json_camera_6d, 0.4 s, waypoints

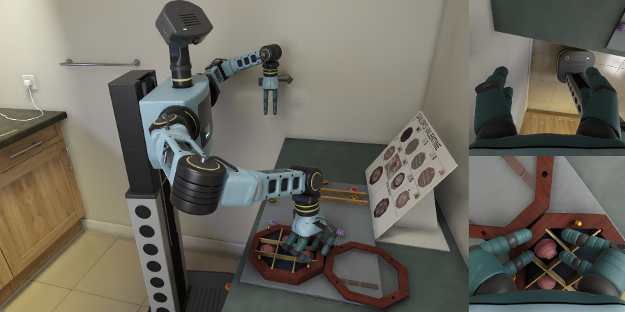R 203 267 865, 14 95 27, -87 25 -43, 36, tips 19 -27 111, 19 26 111, -19 26 111, -19 -26 111. L 153 -210 1404, 4 89 45, -11 45 -89, 112, tips 19 66 131, 19 -66 131, -19 -66 131, -19 66 131. Base. Camera 662, -4 -90 -44
{"right": {"position": [0.203, 0.267, 0.865], "rotation": [0.478, 0.174, -0.861, -0.866, 0.254, -0.430], "gripper": 0.036, "thumb": [0.019, -0.027, 0.111], "index": [0.019, 0.026, 0.111], "middle": [-0.019, 0.026, 0.111], "ring": [-0.019, -0.026, 0.111]}, "left": {"position": [0.153, -0.210, 1.404], "rotation": [0.993, 0.009, -0.114, -0.106, 0.447, -0.888], "gripper": 0.112, "thumb": [0.019, 0.066, 0.131], "index": [0.019, -0.066, 0.131], "middle": [-0.019, -0.066, 0.131], "ring": [-0.019, 0.066, 0.131]}, "base": [0.000, 0.000, 0.000]}

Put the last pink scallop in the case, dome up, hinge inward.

{"right": {"position": [0.210, 0.229, 0.880], "rotation": [0.675, 0.125, -0.727, -0.718, 0.335, -0.610], "gripper": 0.038, "thumb": [0.019, -0.027, 0.111], "index": [0.019, 0.027, 0.111], "middle": [-0.019, 0.027, 0.111], "ring": [-0.019, -0.028, 0.111]}, "left": {"position": [0.153, -0.210, 1.404], "rotation": [0.993, 0.008, -0.114, -0.106, 0.446, -0.889], "gripper": 0.112, "thumb": [0.019, 0.066, 0.131], "index": [0.019, -0.066, 0.132], "middle": [-0.019, -0.066, 0.131], "ring": [-0.019, 0.066, 0.131]}, "base": [0.000, 0.000, 0.000]}
